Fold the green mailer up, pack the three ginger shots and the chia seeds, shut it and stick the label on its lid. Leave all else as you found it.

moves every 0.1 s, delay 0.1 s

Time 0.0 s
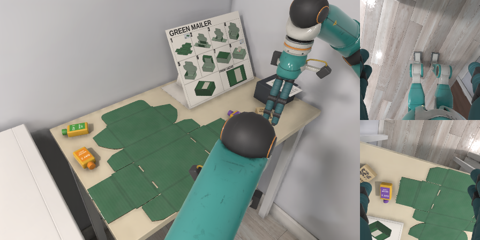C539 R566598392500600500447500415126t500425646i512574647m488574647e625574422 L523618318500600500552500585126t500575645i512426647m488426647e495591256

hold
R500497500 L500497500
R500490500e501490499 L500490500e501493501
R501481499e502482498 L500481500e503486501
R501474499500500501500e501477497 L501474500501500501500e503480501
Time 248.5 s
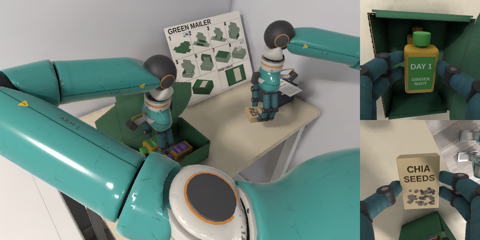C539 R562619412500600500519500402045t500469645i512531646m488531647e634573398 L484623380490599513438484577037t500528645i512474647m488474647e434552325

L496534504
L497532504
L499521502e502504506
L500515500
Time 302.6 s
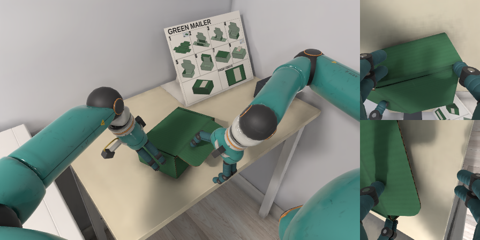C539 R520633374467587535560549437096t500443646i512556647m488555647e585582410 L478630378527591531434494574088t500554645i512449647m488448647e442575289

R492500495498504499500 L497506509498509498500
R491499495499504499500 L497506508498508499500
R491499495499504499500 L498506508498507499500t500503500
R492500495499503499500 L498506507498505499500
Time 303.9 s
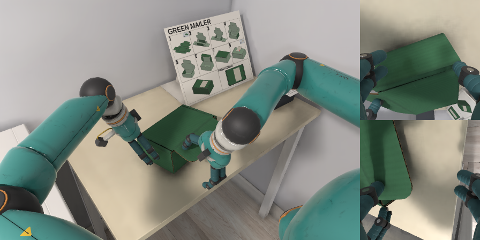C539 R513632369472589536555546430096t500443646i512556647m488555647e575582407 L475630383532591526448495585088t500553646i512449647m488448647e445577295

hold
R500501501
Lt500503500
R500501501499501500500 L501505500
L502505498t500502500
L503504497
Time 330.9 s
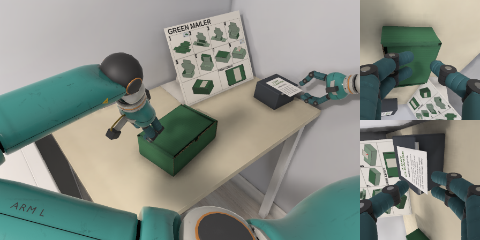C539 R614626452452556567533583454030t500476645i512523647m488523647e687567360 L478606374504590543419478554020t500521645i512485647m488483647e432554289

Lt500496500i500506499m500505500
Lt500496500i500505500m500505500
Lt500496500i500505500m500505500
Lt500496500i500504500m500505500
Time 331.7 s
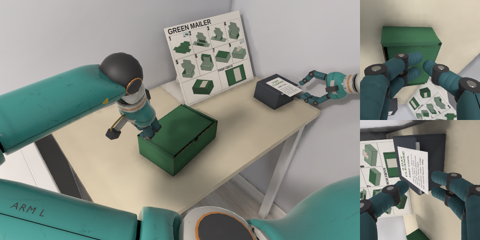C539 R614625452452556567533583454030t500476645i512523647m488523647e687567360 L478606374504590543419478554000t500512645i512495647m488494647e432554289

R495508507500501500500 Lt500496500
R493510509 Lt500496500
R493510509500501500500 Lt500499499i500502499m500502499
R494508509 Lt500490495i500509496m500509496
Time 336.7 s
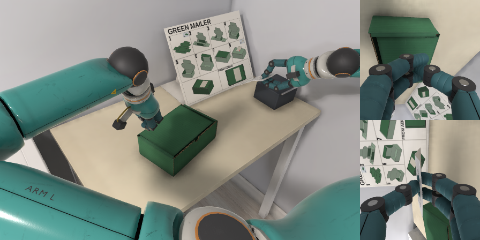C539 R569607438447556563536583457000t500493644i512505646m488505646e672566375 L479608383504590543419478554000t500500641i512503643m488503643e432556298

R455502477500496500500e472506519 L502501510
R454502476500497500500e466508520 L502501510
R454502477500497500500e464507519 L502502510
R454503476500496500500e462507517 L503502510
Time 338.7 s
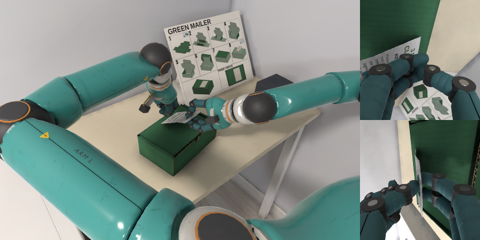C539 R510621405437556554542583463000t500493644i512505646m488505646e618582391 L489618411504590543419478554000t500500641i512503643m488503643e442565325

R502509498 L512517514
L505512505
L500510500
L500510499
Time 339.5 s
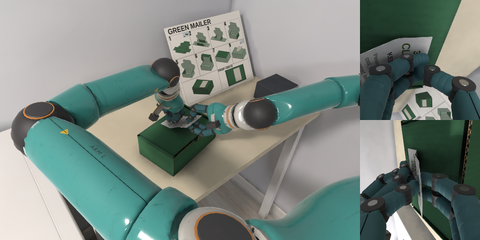C539 R511624404437556554542583463000t500493644i512505646m488505646e619585391 L493629416504590543419478554000t500500641i512504643m488503643e446570332

hold
Rt500512494i500491495m500491496
Rt500503499i500498499m500498499
Rt500499500i500501500m500501500
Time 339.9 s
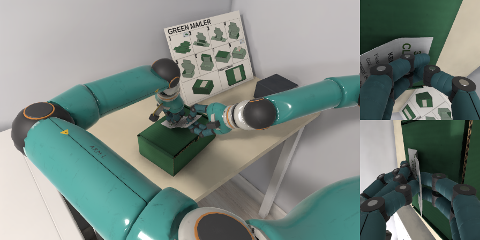C539 R511624404437556554542583463000t500493645i512505646m488505646e619585391 L493629416504590544419478554000t500500641i512504642m488503643e446571332

Rt500498500i500502500m500502500
Rt500497500i500503500m500503500
Rt500495500i500507500m500506500
Rt500495500i500507500m500508500
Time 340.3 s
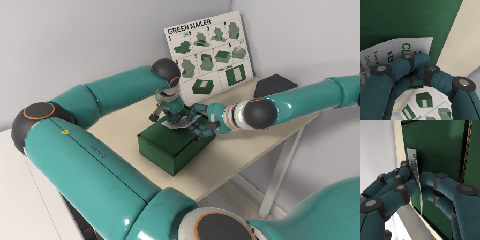C539 R511624404437556554542583463000t500490645i512507646m488507646e619585391 L493629416504590544419478554000t500500641i512504642m488503643e446571332

Rt500496500m500508500
Rt500497500m500507500
hold
Ri500501500
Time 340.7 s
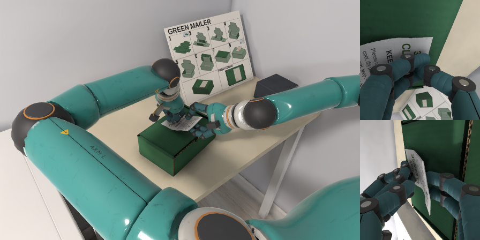C539 R511624404437556554542583463014t500485645i512514646m488517646e619585391 L493629416504590544419478554000t500500641i512504642m488503643e446571332

Rm500501500
hold
Rm500499500
Ri500500501
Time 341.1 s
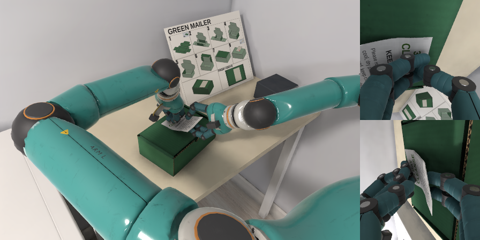C539 R511624404437556554542583463016t500484645i512515646m488518646e619585391 L493629416504590544419478554000t500500641i512504642m488503643e446571332

R502499498m500498501
R508497494m500498500
R514496490m500497500
R517494490e513494500
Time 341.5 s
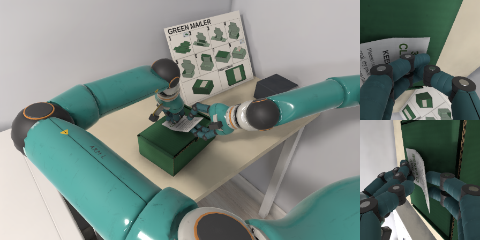C539 R513624402437556554542583463015t500484645i512515647m488517647e620585391 L493629416504590543419478554000t500500641i512504642m488503643e446571332

R517494491e514492500
R517493493
R517495498499500498500
R514497509495500493500
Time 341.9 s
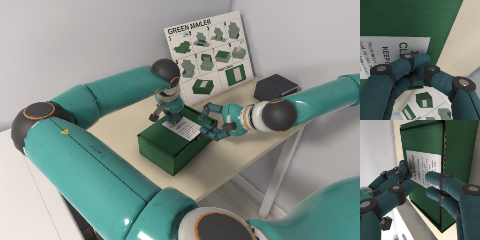C539 R520621399437556554542583463014t500484645i512515647m488515647e626583391 L493629416504590543419478554000t500500641i512504642m488503643e446571332

R511499519490500489500
R509499522488500488500
R509499521488500488500
R507499520488499489500
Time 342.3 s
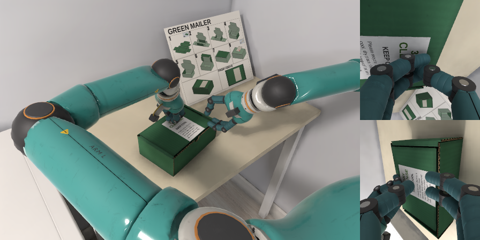C539 R526621406448572545555569453014t500484645i512515647m488515647e629575391 L493629416504590543419478554000t500500641i512505642m488503643e446571332

R503501518487498491500
R499503514485498494500e492492500
R496504510484497497500
R494504508484497499500
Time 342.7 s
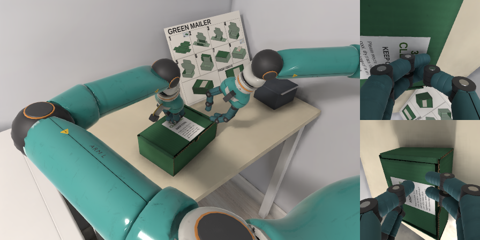C539 R527621413456584530563553443014t500484645i512515647m488515647e627569391 L493629416504590543419478554000t500500641i512505642m488503643e446570332

R493506508483497499500
R492505509483497499500
R492505509484497499500
R493505509484496499500
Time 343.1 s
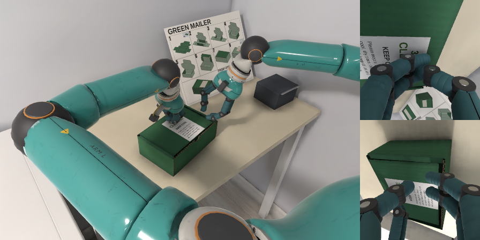C539 R523624416457590503567534434014t500484645i512515647m488515647e620572391 L493629416504590543419478554000t500500641i512505642m488503643e446570332

R494506507486497499500
R496508504492499500500
R499510501
R500511500500500500500
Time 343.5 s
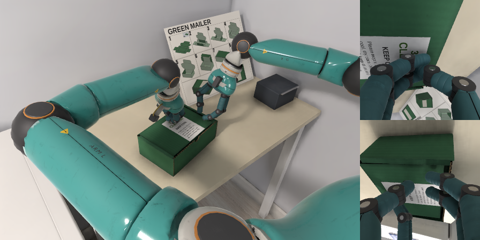C539 R521627418458590486570522432014t500484645i512515647m488515647e611576390 L493629416504590543419478554000t500500641i512505642m488503643e446570332

R500510501
R500507501
R500506501
Ri500502501
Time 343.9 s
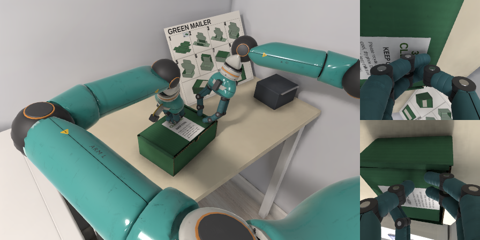C539 R521629417458590486570522432013t500484645i512513646m488515647e611578390 L493629415504590543419478554000t500500641i512505642m488503643e446570332

hold
Ri500503502 L499501502
L497501503
Ri500504502 L496501504
L495501505
Ri500504503 L495501505
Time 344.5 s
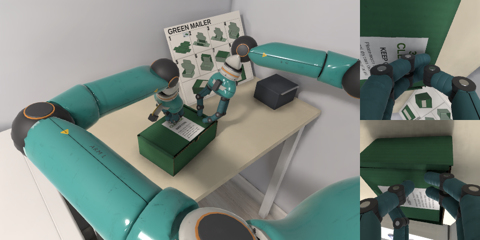C539 R521629418458590486570522432013t500484645i512513645m488515647e611578390 L493629416504590543419478554000t500500641i512505642m488503643e446571332

Ri500504503
Ri500505503
hold
hold
Ri500506503 L505500497
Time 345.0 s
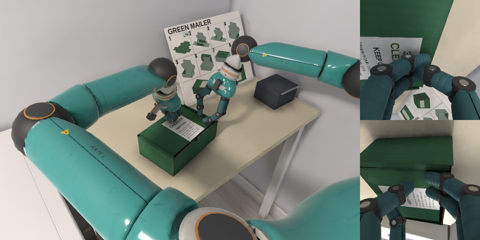C539 R521629418458590487570522432013t500484645i512514646m488515647e611578390 L491629417504590543419478554000t500500641i512505642m488503643e446571332

L510500492
L513500490
Ri500506503 L512501490
L508502494
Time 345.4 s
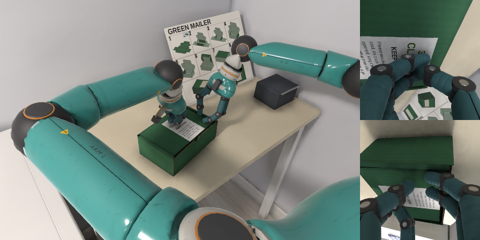C539 R521629418458590487570522432013t500484645i512514646m488515647e611578390 L496629413504590543419478554000t500500641i512505642m488503643e446570332

Ri500507503 L503503498
L500504500
hold
hold
L497503502
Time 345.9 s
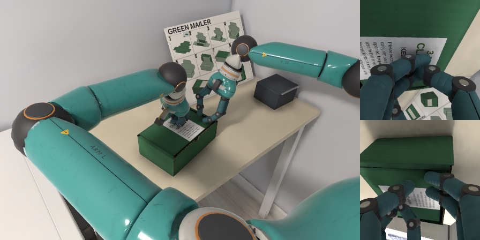C539 R521628418458590487570522432013t500484645i512514646m488515647e611578390 L497629412504590544419477554000t500500641i512505642m488503643e446571332

L496502504
Ri500508503 L494502505
L494503505
hold
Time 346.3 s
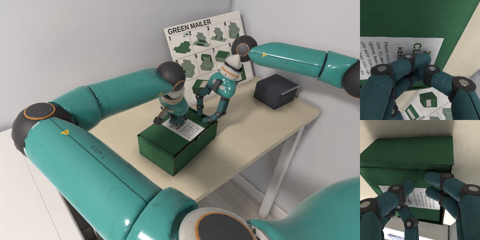C539 R521628418458590487570522432013t500484645i512514646m488515647e611578390 L496629413504590543419478554000t500500641i512505642m488503643e446571332

hold
L498503502
Ri500509504
L500503503
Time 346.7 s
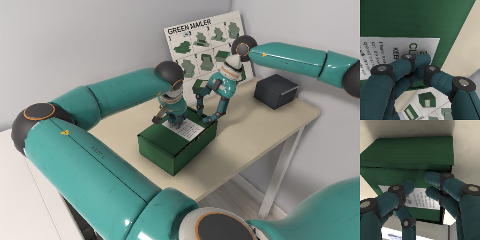C539 R521628418458590487570522432014t500484645i512514646m488515647e611578390 L495629414504590544419478554000t500500641i512505642m488503643e446571332

L506503512
Ri500509503 L513503520
L518503514i500514491
Ri500509503 L520503502
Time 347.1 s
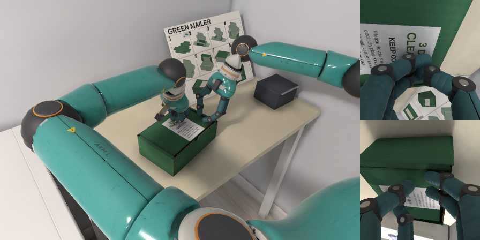C539 R521628418458590487570522432014t500484645i512514647m488515647e611578390 L497629417504590543419478553000t500500641i512506641m488503643e449572336

L522503491
Ri500509503 L523504483
L522503477e501497501
L518503475e500496500
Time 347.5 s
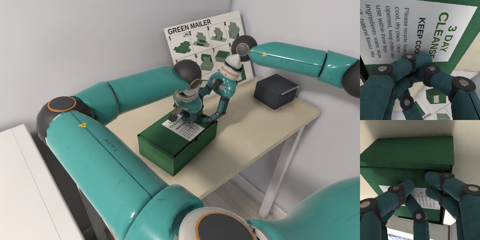C539 R521628418458590487570522432014t500484645i512515647m488515647e611578390 L507630416504590544419477554000t500499641i512507641m488503643e452572339

Ri500510503 L513503476i500513492
L508503479
L496502489
L485502500
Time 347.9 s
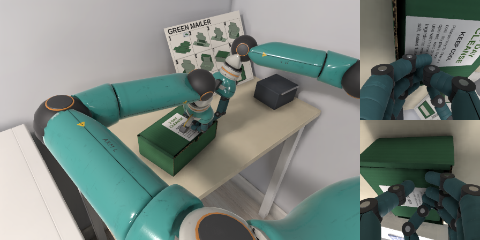C539 R521628418458590487570522432014t500484645i512515647m488515647e611578390 L514630406504590544419477553000t500499641i512507641m488503643e451571338

L478502510
L475501518
L473501522
L474501522
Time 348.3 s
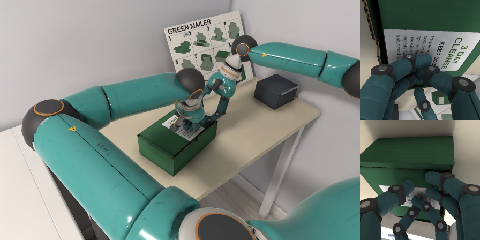C539 R521628418458590487570523432014t500484645i512515646m488515647e611578390 L506630408504590544419478554000t500499641i512506641m488503643e448571334

L475502516
L476502509
L483502496e491496489
L493503486e491494488
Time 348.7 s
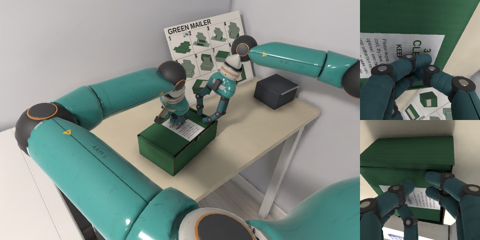C539 R521628418458590487570522432014t500484645i512515646m488515647e611578390 L497630414504590543419478554000t500499641i512506641m488503643e446571332

L506503481
L517503479
L522503479
L524503480
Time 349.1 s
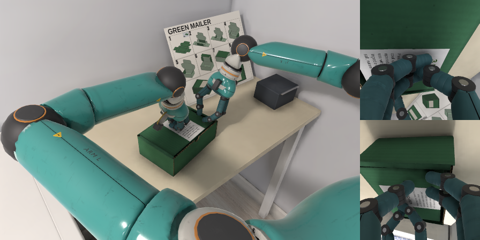C539 R521628418458590487570522432014t500484645i512515646m488515647e611578390 L498630407504590544419477554000t500499641i512507641m488503643e444570329

L524503480
L523503481
L515502488
hold
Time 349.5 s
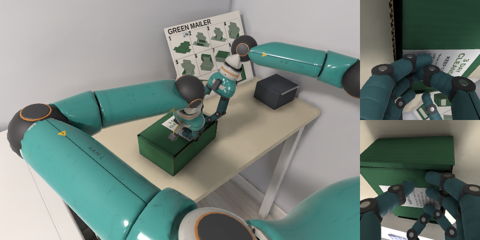C539 R521628418458590487570522432014t500484645i512515646m488515647e611578390 L508630398504590544419477553000t500499641i512507641m488503643e445571331

Ri500510504
hold
L501502502
L506503508
L512504515
